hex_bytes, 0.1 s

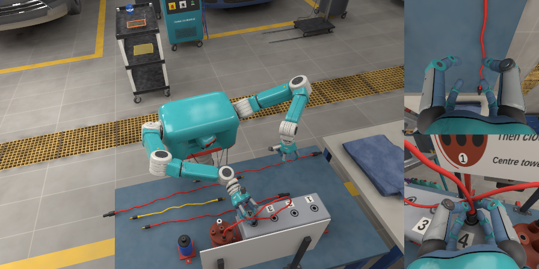R 144 1047 515, 49 27 -83, -70 69 -19, 14, tips 0 -8 118, 11 0 121, 0 19 123, -19 0 123. L 370 1121 887, 15 99 3, -83 11 55, 51, tips 0 33 123, 32 0 123, 0 -32 123, -32 0 123. Base. Camera 1213, -5 72 69, 100 6 0

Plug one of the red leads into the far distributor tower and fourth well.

7F78057858007F17EFA748007AA80D86A80081380085F81779F8008187C27D781180080080093C800800800800800800800800800800800800800800800
